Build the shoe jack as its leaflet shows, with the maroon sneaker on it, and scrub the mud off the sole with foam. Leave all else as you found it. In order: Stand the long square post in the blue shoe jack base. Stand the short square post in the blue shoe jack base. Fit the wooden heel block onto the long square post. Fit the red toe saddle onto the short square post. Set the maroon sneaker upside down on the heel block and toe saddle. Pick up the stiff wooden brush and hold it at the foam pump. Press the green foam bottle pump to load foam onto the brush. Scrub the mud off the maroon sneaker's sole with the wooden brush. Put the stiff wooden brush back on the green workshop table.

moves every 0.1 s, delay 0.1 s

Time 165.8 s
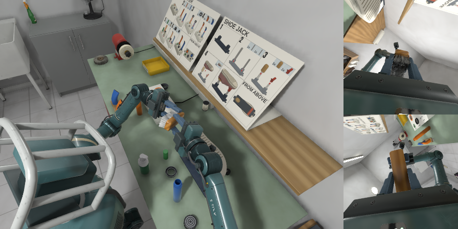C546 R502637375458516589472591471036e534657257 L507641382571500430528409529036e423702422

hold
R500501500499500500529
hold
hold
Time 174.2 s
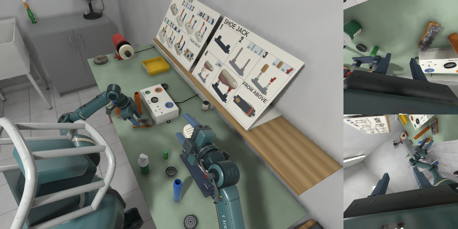C546 R508627362458517589472591470065e534655247 L458701430542591499500501600052e373692419

done
